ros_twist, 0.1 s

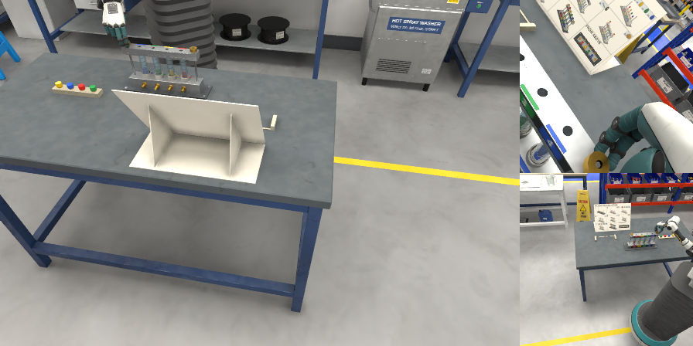R 491 -392 1043, 0 -1 -100, 96 -27 0, 13, tips 11 31 123, 24 63 125, 5 56 123, -10 43 56, -22 42 51. Base. Camera 1889 -590 1663, -61 35 -71, 49 87 1

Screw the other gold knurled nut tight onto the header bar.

twist: {linear: {x: 0.003, y: 0.005, z: 0.001}, angular: {x: 0.00, y: 0.00, z: 0.00}}
gripper: {position: 0.015}
thumb: {thumb_x: -0.003, thumb_y: -0.012, thumb_z: 0.000}
index: {index_x: -0.001, index_y: 0.032, index_z: 0.001}
middle: {middle_x: 0.000, middle_y: 0.032, middle_z: 0.001}
ring: {ring_x: 0.000, ring_y: 0.000, ring_z: 0.000}
little: {little_x: 0.000, little_y: 0.000, little_z: 0.000}
cmd_vel: {linear: {x: 0.000, y: 0.000}, angular: {z: 0.00}}
